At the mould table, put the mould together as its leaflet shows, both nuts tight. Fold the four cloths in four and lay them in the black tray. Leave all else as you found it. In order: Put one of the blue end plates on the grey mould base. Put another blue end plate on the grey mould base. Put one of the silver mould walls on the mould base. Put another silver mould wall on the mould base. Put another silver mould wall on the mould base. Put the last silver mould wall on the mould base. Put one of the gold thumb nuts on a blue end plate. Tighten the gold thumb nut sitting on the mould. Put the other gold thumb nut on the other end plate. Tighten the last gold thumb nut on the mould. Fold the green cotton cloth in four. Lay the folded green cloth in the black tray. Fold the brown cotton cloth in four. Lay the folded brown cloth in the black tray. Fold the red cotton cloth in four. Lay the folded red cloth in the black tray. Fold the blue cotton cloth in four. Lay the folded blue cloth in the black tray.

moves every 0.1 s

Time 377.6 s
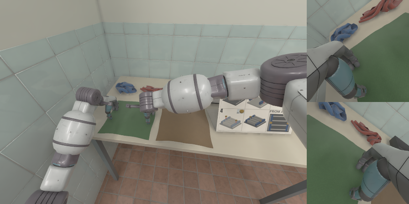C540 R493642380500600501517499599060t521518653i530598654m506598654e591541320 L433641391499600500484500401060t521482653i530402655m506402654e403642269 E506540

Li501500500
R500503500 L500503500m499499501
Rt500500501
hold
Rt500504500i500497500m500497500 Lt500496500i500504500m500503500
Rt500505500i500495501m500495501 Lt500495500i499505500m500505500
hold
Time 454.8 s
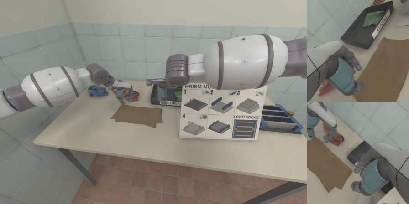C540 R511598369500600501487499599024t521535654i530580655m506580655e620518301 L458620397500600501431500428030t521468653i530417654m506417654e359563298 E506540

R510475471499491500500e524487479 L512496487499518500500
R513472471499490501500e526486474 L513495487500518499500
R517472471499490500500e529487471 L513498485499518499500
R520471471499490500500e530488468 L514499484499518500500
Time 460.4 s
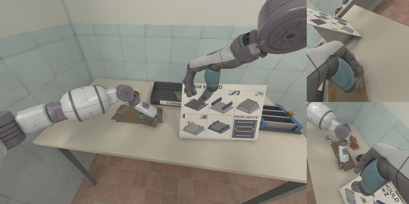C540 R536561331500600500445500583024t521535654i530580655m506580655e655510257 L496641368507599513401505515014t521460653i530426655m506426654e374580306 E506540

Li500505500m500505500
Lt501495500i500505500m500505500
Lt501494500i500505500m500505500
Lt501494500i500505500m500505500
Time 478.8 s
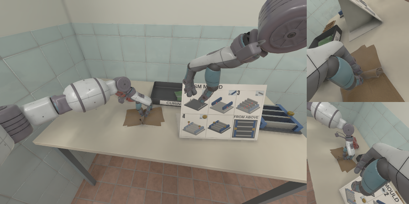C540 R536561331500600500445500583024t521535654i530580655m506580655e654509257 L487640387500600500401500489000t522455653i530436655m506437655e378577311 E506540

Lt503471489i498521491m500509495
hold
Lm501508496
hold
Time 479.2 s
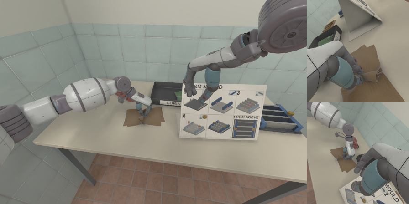C540 R536561331500600500445500583024t521535654i530580655m506580655e654509257 L486640387500600500401500489000t522454653i533438655m505439653e379577311 E506540

hold
hold
Lm500508496
Lt503471489
hold
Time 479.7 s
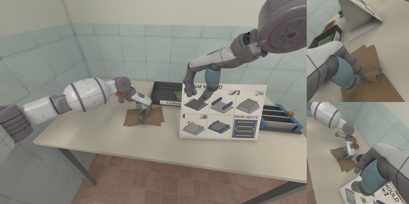C540 R536561331500600500445500583024t521535654i530580655m506580655e654509257 L486640387500600500401500489000t522454653i533438655m505439654e379577311 E506540

hold
L500496500
L499487500
L499476500
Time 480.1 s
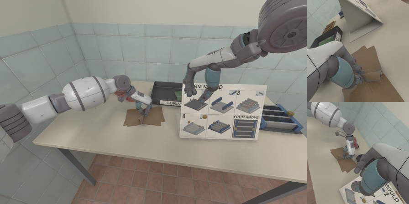C540 R536561331500600500445500583024t521535654i530580655m506580655e654509256 L486637386500600500401500489000t521453653i533438655m505440653e378576311 E506540

L499468500501500500500
L499463500e495482502
L499461500501500500500e495481502
L498460501e496481503
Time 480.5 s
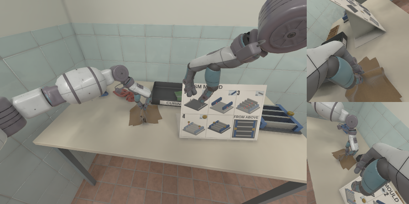C540 R536561331500600500445500583024t521535654i530580655m506580655e654509257 L486623386500600502401500489000t521453653i533438655m505440653e376570312 E506540

L498461501501501500500e497484503
L497461503501502500500e498484503
L495461504501503500500e499484503
L490465507501503500500e500485503
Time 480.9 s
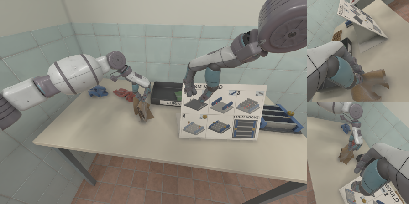C540 R536561331500600500445500583024t521535654i530580655m506580655e654509257 L484607387500600504400500492000t521453653i533438655m505440653e375564312 E506540

L486469510501504500500e500487503
L480475516501506500500
L477479519501508500500
L475482520501508500500
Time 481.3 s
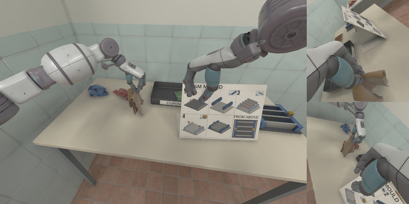C540 R536561331500600500445500583024t521535654i530580655m506580655e654509257 L476597394501600506400501501000t521453653i533438655m505440653e375560313 E506540

L477484519501507501500
L480486517501506501500
L484487514501505500500
L487491511500504500500
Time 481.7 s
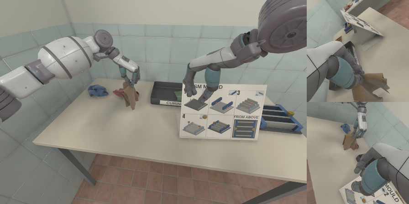C540 R536561331500600500445500583024t521535654i530580655m506580655e654509257 L468591400502600507400501509000t521453653i533438655m505440653e377558315 E506540

L489493508500503501500
L494496505500502501500e502493502
hold
hold
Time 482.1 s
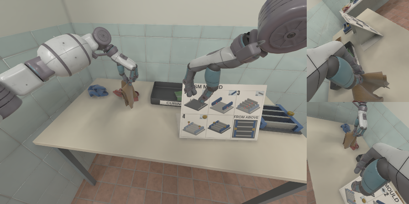C540 R536561331500600500445500583024t521535654i530580655m506580655e654509257 L466590402501600507401500511000t521453653i533438655m505440653e378556316 E506540

hold
L500500500
hold
hold
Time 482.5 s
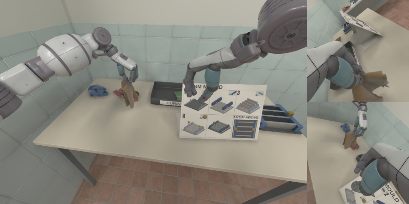C540 R536561331500600500445500583024t521535654i530580655m506580655e654509257 L466590402501600507401500511000t521453653i533438655m505440653e378556316 E506540

hold
hold
hold
hold
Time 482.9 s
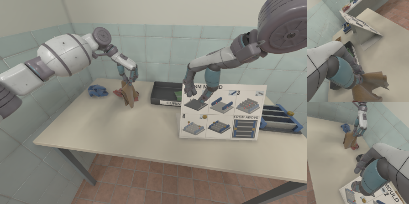C540 R536561331500600500445500583024t521535654i530580655m506580655e654509257 L466590402501600507401500511000t521453653i533438655m505440653e378556316 E506540

hold
hold
hold
hold
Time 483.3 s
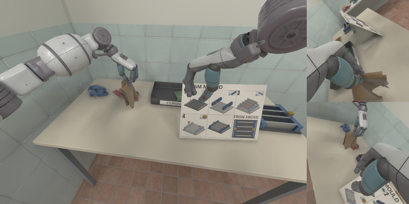C540 R536561331500600500445500583024t521535654i530580655m506580655e654509257 L466590402501600507401500511000t521453653i533438655m505440653e378556316 E506540

hold
hold
hold
hold
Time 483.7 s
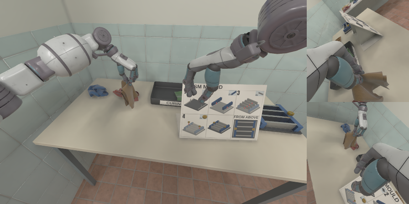C540 R536561331500600500445500583024t521535654i530580655m506580655e654509257 L466590402501600507401500511000t521453653i533438655m505440653e378556316 E506540

hold
hold
hold
B502499500
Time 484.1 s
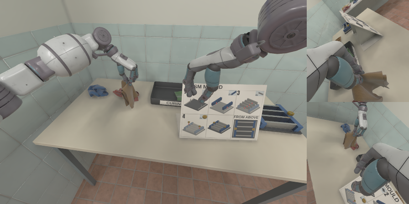C540 R536561331500600500445500583024t521535654i530580655m506580655e654509257 L466590402501600507401500511000t521453653i533438655m505440653e378556316 E506540

B510496500
B524490500
B539484501
B549480501
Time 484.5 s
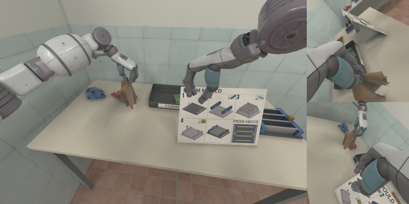C540 R536561331501600501445499583024t521535654i530580655m506580655e654510256 L466589403501600508401500511000t521453653i533438655m505440653e377556315 E506540

B550480501
B544482500
B531488501
B514494500
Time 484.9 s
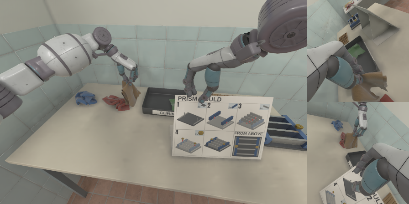C540 R536562331500600500445500583024t521535653i530580655m506580655e653509254 L466591402500600506401500511000t521453653i533438655m505440653e377555313 E506540

hold
hold
hold
hold
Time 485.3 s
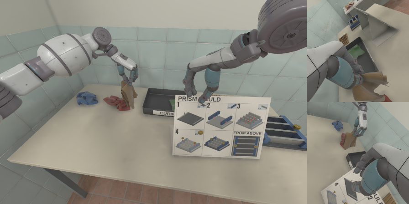C540 R536561331500600501445500583024t521535654i530580655m506580655e655510258 L466589402501600507401500511000t521453653i533438655m505440653e378556317 E506540

hold
hold
hold
hold
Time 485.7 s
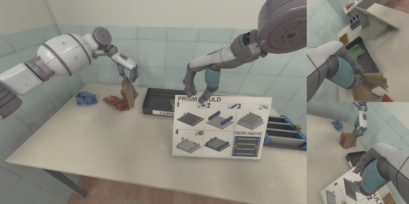C540 R536561331500600500445500583024t521535654i530580655m506580655e654510257 L466590402501600507401500511000t521453653i533438655m505440653e378556316 E506540

hold
hold
hold
hold
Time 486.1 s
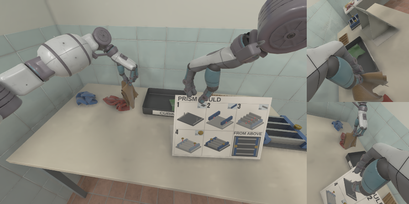C540 R536561331500600500445500583024t521535653i530580655m506580655e654509256 L466590402501600507401500511000t521453653i533438655m505440653e378556316 E506540

hold
hold
hold
hold
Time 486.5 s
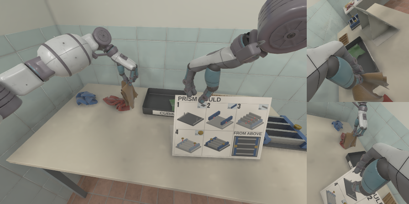C540 R536561331500600500445500583024t521535653i530580655m506580655e654510257 L466590402501600507401500511000t521453653i533438655m505440653e378556316 E506540

hold
hold
L500501505
L501502511500501500500
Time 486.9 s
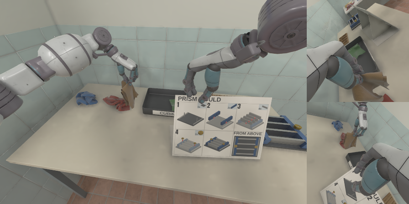C540 R536561331500600500445500583024t521535653i530580655m506580655e655510257 L466590403501600507401500511000t521453653i533438655m505440653e378556316 E506540

L502504517
L502505522500501500500
L501506525500501500500
L502506525
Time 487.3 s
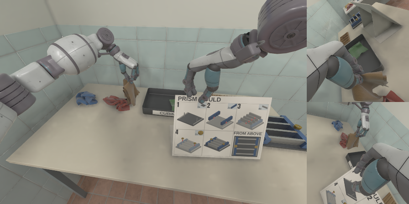C540 R536561331500600500445500583024t521535654i530580655m506580655e654509257 L467592412502600506401501513000t521453653i533438655m505440653e385556321 E506540

L504508523501502501500
L506509521
L510510517500501501500e522497511
L513512514
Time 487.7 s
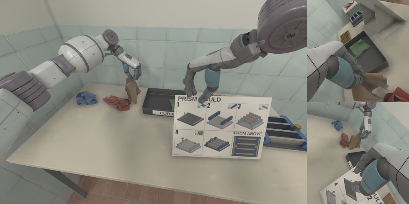C540 R536561331500600500445500583024t521535654i530580655m506580655e654509257 L470596420501600506401500515000t521453653i533438655m505440653e395556326 E506540

L517513509
L520515505500500500500
L522515502499500500500
L522516500
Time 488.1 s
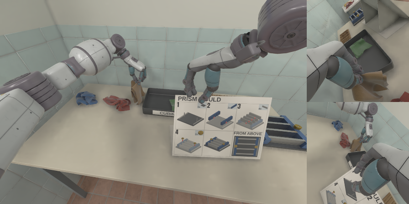C540 R536561331500600500445500583024t521535653i530580655m506580655e654509257 L478602422501600505401500515000t521453653i533438655m505440653e403558329 E506540

L523515499
L522515498
L522514498500500500500e511505503
L523515497e512503504
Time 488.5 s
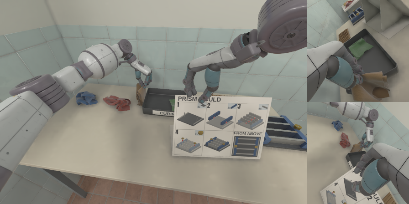C540 R536561331500600500445500583024t521535654i530580655m506580655e654509257 L487608421501600504401500515000t521453653i533438655m505440653e408561330 E506540

L523515498499500500500
L522515498
L522516497
L522516497500500500500
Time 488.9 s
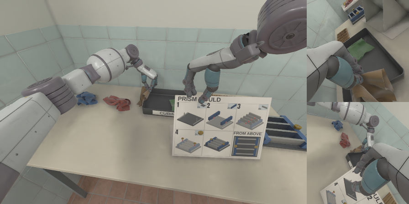C540 R536561331500600500445500583024t521535654i530580655m506580655e654510257 L496614420501600503401500515000t521453653i533438655m505440653e413563331 E506540

L522516497499500500500
L522515498
L521516498499500500500
L522517497499500500500
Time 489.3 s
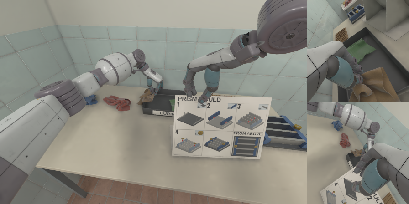C540 R536561331500600500445500583024t521535654i530580655m506580655e654510257 L504621419500600501401500515000t521453653i533438655m505440653e420567332 E506540

L521516497
L523515497499500500500e518504504
L522514498
L523515497
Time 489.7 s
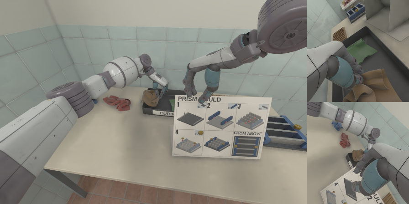C540 R536561331500600500445500583024t521535654i530580655m506580655e654509257 L513627418500600500401500515000t521453653i533438655m505440653e427569333 E506540

L521513497
L520512497
L517510498
L515509498
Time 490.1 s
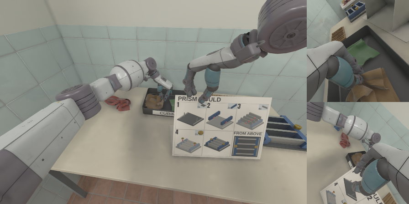C540 R536561331500600500445500583024t521535654i530580655m506580655e654509257 L521632417500600500401500515000t521453653i533438655m505440653e433572333 E506540

L512507498
L509505499
hold
L502500500
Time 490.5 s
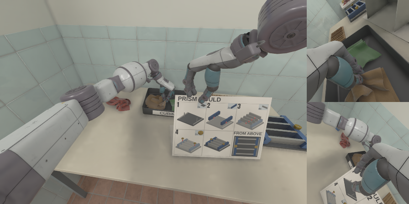C540 R536561331500600500445500583024t521535653i530580655m506580655e654509257 L524633416500600500401500515000t521453653i533438655m505440653e436573333 E506540

hold
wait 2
L497492500
L494483500e491489502
L490472501
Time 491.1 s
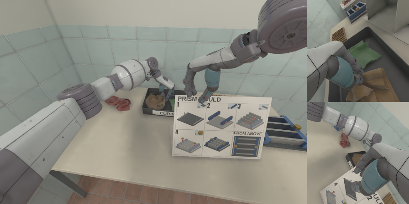C540 R536561331500600500445500583024t521535654i530580655m506580655e654510256 L523629416500600500401500515000t521453653i533438655m505440653e434571333 E506540

L488467501501500500500
L486464501
L485461501
L483460500500499500500e481481501
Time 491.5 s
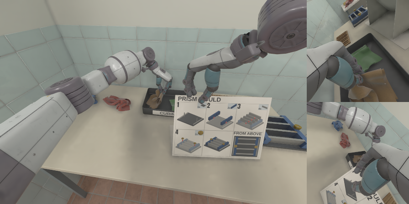C540 R536561331500600500445500583024t521535654i530580655m506580655e654510257 L517614417500600502401500515000t521453653i533438655m505440653e428565334 E506540

L483460499501498500500e478480500
L481460498501498500500e477481499
L480461497500497500500e477482497
L478463496500497500500
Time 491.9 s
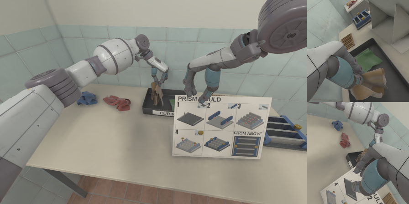C540 R536561331500600500445500583024t521535654i530580655m506580655e655510257 L509598416500600503401500511000t521453653i533438655m505440653e418557334 E506540

L478467494500496500500
L475476489500496500500
L470485484500495500500
L466492479499495500500
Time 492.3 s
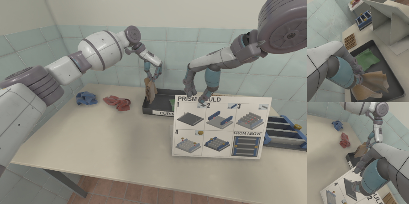C540 R536561331500600500445500583024t521535653i530580655m506580655e654510256 L498589411500600504400499505000t521453653i533438655m505440653e405554330 E506540

L465495476499494499500e454501481
L465498475499494499500e454500479
L465498475499494500500
L465499474498494500500
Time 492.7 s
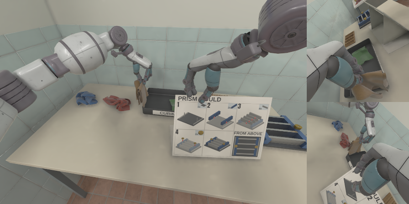C540 R536561331500600500445500583024t521535654i530580655m506580655e655510257 L485588401499600504400500496000t521453653i533438655m505440653e387554322 E506540

L465499474498494500500
L464499475499495499500
L464498476499495499500e463498472
L463499476499494500500
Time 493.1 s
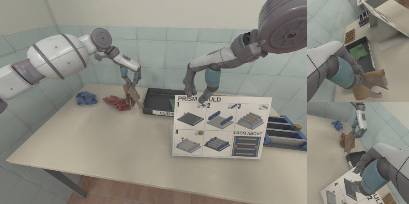C540 R536561331500600500445500583024t521535654i530580655m506580655e655510256 L470588391500600503401500488000t521453653i533438655m505440653e371555311 E506540

L463500478498494500500
L461503480498495500500
L460503484499495500500
L459503485499495500500e472496470
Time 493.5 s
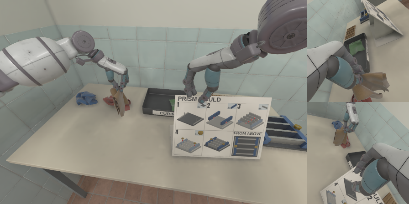C540 R536561331500600500445500583024t521535654i530580655m506580655e655510257 L454589383500600502402500481000t521453653i533438655m505440653e358554299 E506540

L460504485499495500500e473495469
L459504485499495500500e475495469
L460504485499495500500
L459503486499495500500
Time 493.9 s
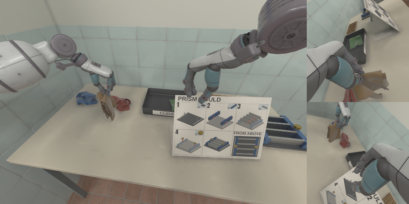C540 R536561331500600500445500583024t521535654i530580655m506580655e655510257 L438590377500600501403500474000t521453653i533438655m505440653e347553286 E506540

L460504485499495500500
L461504486499495500500
L465504487499495500500
L470503489500496500500
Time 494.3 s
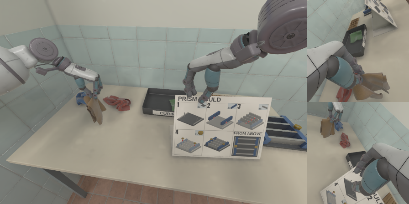C540 R536561331500600500445500583024t521535654i530580655m506580655e655510257 L423592372500600500406500467000t521453653i533438655m505440653e340552274 E506540

L475502491500496500500
L480502493499497500500
L485502495
L491501497
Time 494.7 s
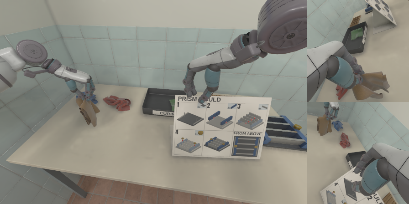C540 R536561331500600500445500583024t521535654i530580655m506580655e655510257 L415593369500600500407500464000t521453653i533438655m505440653e336550267 E506540

hold
hold
hold
hold
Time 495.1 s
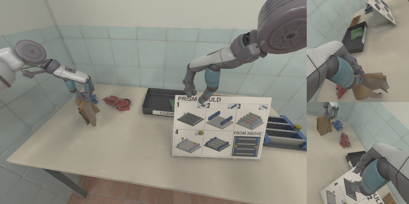C540 R536561331500600500445500583024t521535654i530580655m506580655e654510257 L415593369500600500407500464000t521453653i533438655m505440653e336550266 E506540

hold
hold
hold
hold
